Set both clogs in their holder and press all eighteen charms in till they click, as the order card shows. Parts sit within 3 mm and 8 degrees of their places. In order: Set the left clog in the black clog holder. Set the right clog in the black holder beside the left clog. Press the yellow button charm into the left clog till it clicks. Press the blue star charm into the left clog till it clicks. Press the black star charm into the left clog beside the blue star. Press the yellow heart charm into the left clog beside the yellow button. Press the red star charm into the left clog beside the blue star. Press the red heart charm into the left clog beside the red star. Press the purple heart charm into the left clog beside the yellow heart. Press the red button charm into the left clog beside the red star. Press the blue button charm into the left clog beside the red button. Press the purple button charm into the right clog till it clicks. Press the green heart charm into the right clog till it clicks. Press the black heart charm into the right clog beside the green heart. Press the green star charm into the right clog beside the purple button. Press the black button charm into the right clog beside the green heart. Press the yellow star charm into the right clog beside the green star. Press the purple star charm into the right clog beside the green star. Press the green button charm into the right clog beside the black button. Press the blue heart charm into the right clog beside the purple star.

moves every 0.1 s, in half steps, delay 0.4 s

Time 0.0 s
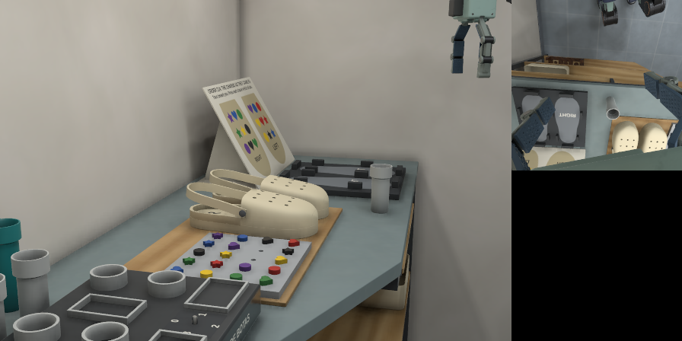C512 R618520601499600500506500400138e687455546

hold
B504501497
B513503489
B526506478
B539509467
B549511459
B555512454
B559512450
B560512450
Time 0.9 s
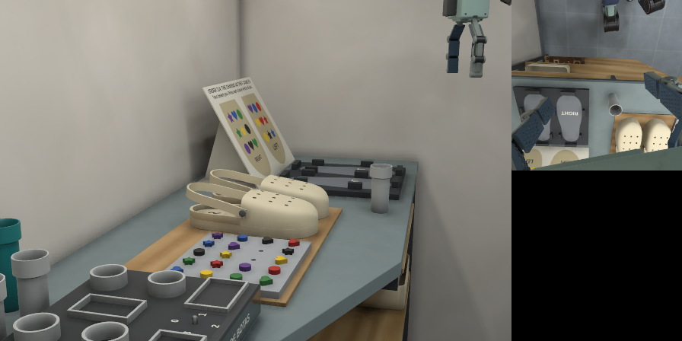C512 R613519603499600500501500400138e682455545

B557512452
B552511455
B543509463
B533507472
B521505482
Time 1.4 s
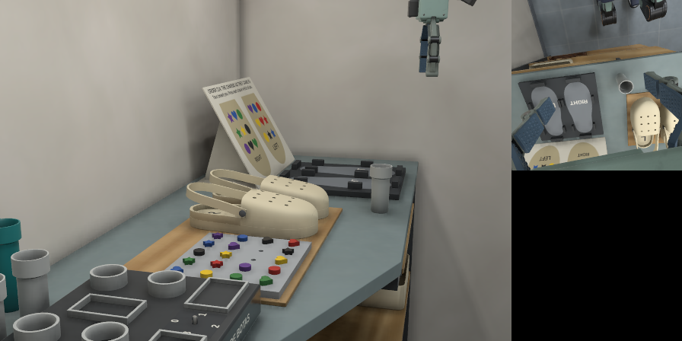C512 R595519612499600500483500401138e653455543

B509502492
hold
hold
hold
hold
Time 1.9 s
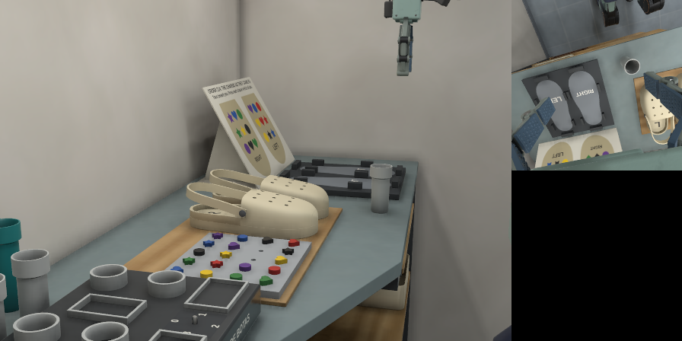C512 R585520619499600500472500404138e633455544

hold
R490504497500500500485
R479512490
R462522482
R444528476
R427538469501500504500
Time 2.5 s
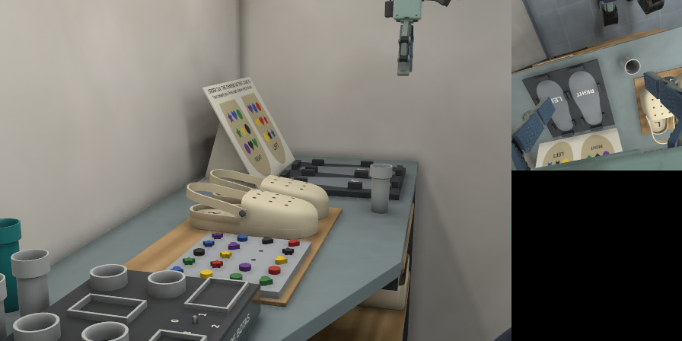C512 R586520619499600500472500404138e632455544

R417544464502500506500
R414548461502500506500
R412548464503500508500
R412550462501500508500
R414548461502500510500
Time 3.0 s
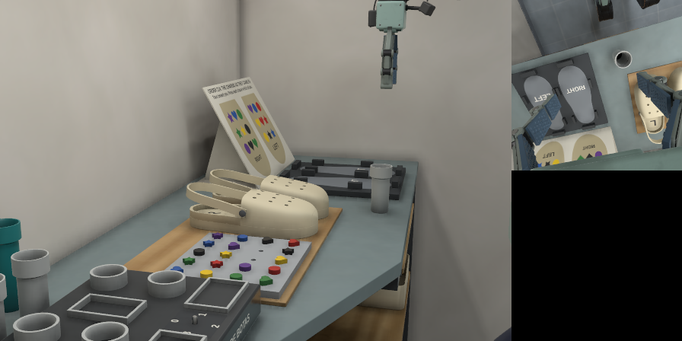C512 R573526614499600500472500404123e630456545

R412550464503502509500
R414550463503502509500
R414552463503500508500
R414554463503500508500
R419554466501500508500
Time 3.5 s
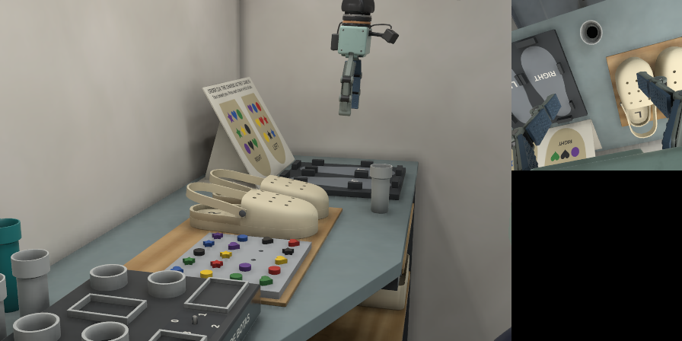C512 R549540603493600502472500404123e623457548

R430552470500500506500
R442548476
R457542482
R475530490
R488520496
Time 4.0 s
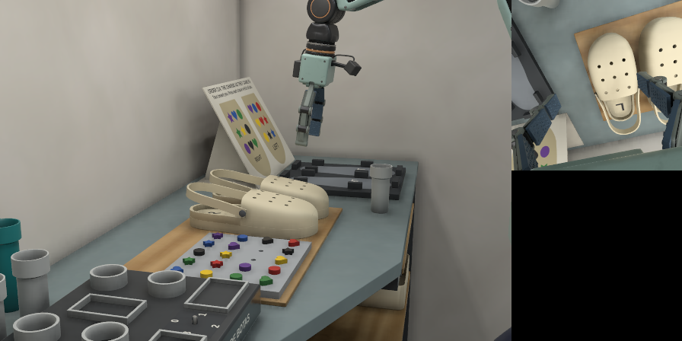C512 R526554593487599504471500404123e611461551

R497510499501500502500
R500504500
hold
hold
R501514497
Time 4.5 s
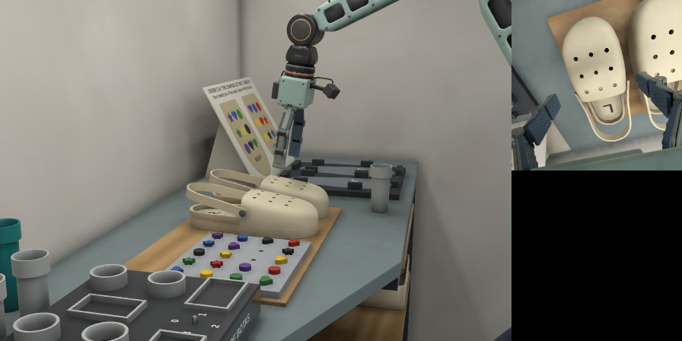C512 R516564589486599504471500404123e602466553

R501532497
R497552499
R496562499
R494560500
R494548500
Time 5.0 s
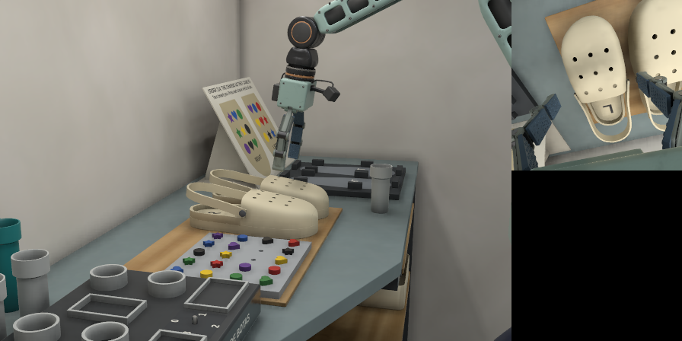C512 R516566588485599504471500404123e602466553

R494534502
R496520501
R498508501
hold
hold
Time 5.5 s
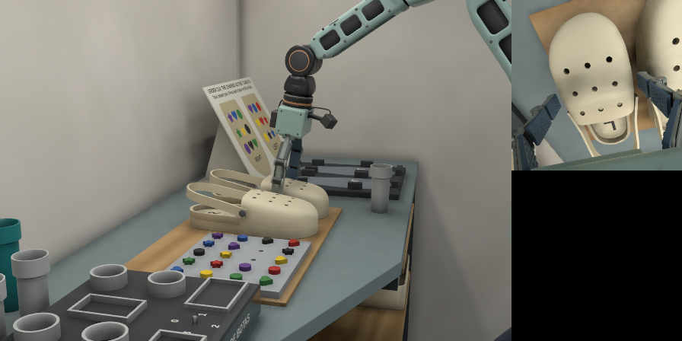C512 R514581588486599504471500404123e596469556

R500500500500500500467
hold
hold
hold
R500498500
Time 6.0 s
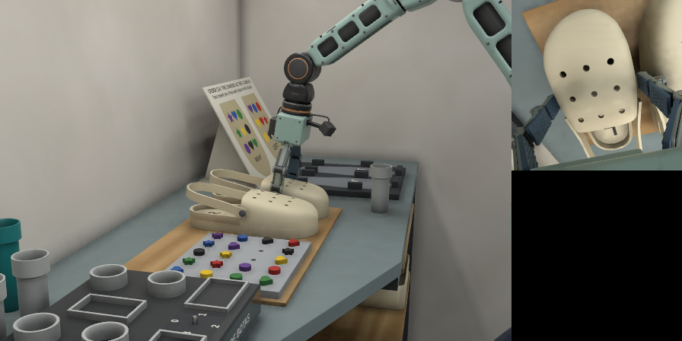C512 R514584589485599504471500404123e595470557

R500486500
R501472502
R509458514
R519450529
R535450555
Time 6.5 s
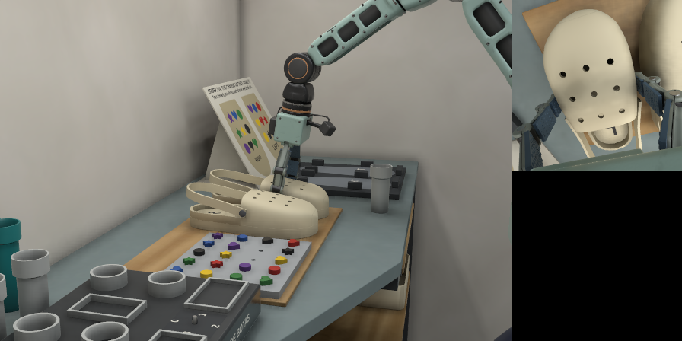C512 R514584589485599504471500404112e595470557

R546456575
R553468587
R556474590
R558478594501500502500
R558480596
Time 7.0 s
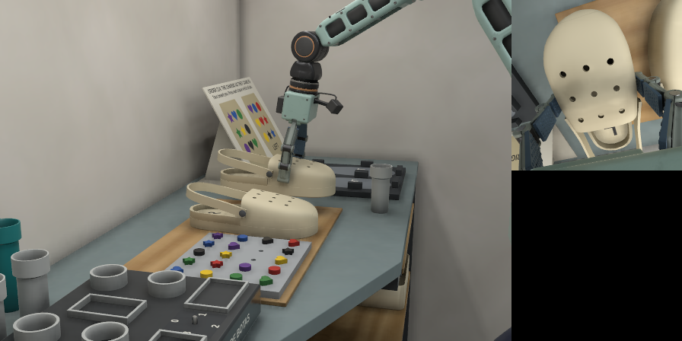C512 R520572598485599505471500404112e601467557

R558486594
R558488594
R558488594
R558490594
R558492594
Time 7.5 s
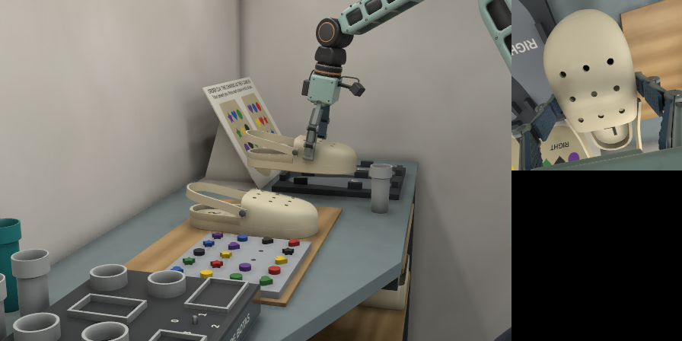C512 R535565623484599504471499404112e608467564

R558494596
R558496596503498501500
R558498594
R556498590
R553500587
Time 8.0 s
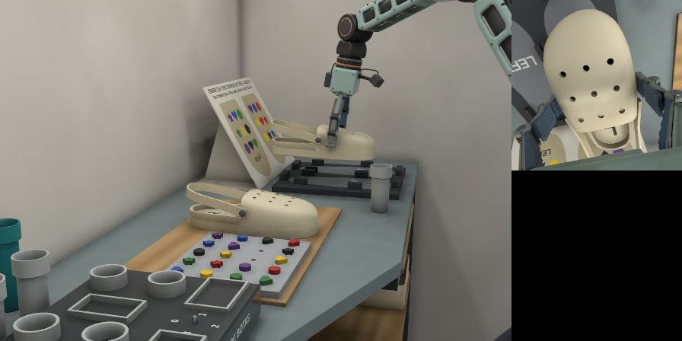C512 R551563650484599504471500404112e611471576

R546502575
R536504557
R523504539
R513506525
R506504511500500500500
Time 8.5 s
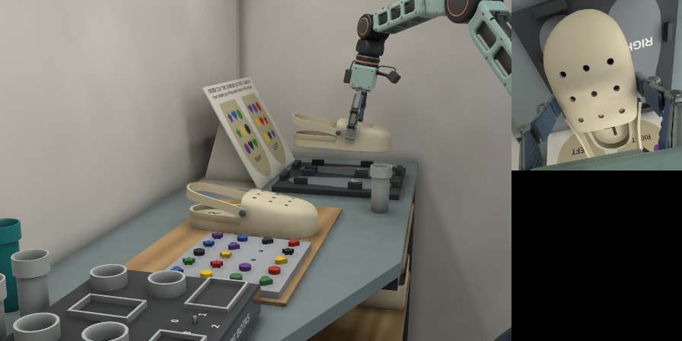C512 R566562674484599504472500404112e614481591

hold
hold
hold
R500512500
R499528503
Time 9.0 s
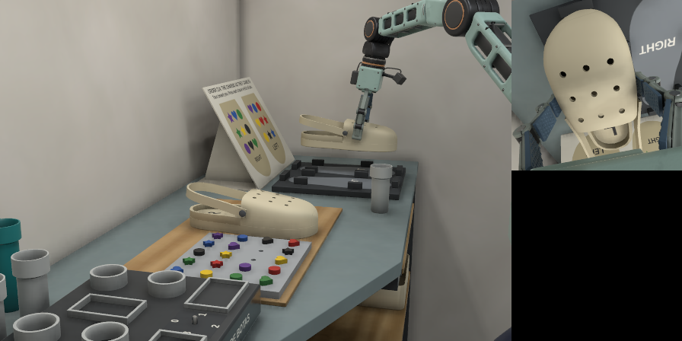C512 R571564682484599505472500404112e616488598

R498542505
R498548505500502500500
R499546503
R500540500
R499534498
R500524500
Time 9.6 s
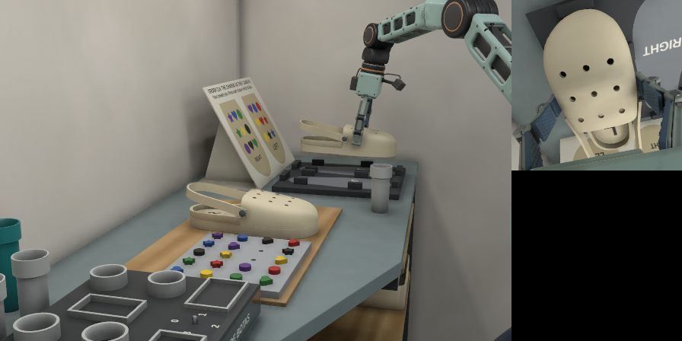C512 R571569683484599505472500404112e615489599

R500514500
R500510500
hold
hold
hold
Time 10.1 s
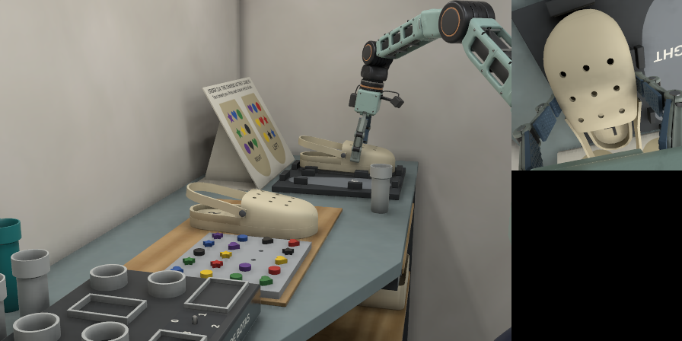C512 R571580683484599505471500404112e615491600

R500502500500500500510
hold
hold
hold
R502490499
